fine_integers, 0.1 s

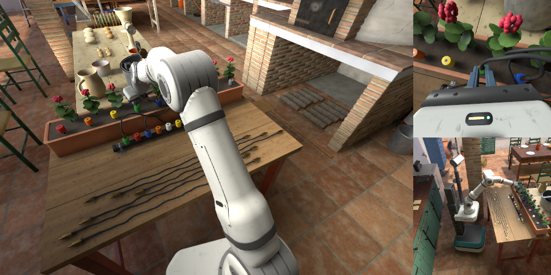R 767 275 965, 51 32 -80, 53 -84 0, 13. Base. Camera 1 131 1446, 68 -16 -71, -23 -97 0
76727,27539,96497,-27147,-7879,-9028,1316,0,0,0

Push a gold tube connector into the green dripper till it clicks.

76838,27529,95229,-27255,-7844,-8880,0,-9,-2,-5
